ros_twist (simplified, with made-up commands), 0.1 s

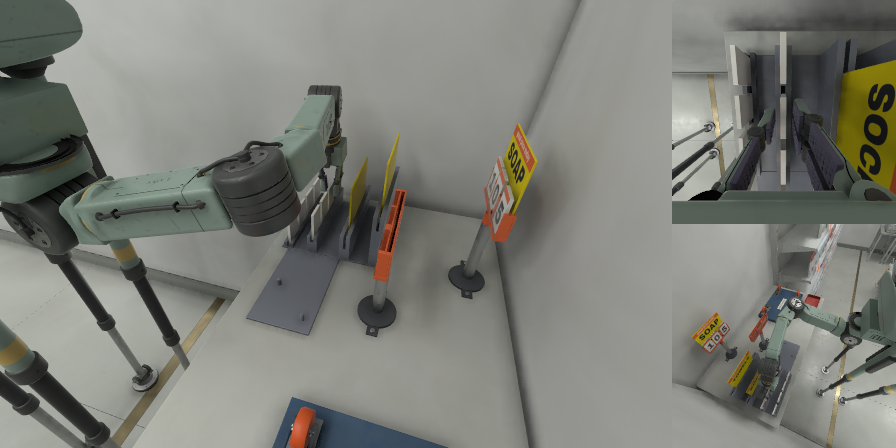R 565 432 110, 1 21 -98, 100 -3 0, 22. Base. Camera 760 -304 562, -19 77 -61, 97 25 2

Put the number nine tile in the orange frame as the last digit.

twist: {linear: {x: 0.000, y: 0.000, z: 0.000}, angular: {x: 0.00, y: 0.00, z: 0.00}}
gripper: {position: 0.000}
cmd_vel: {linear: {x: 0.000, y: 0.000}, angular: {z: 0.00}}
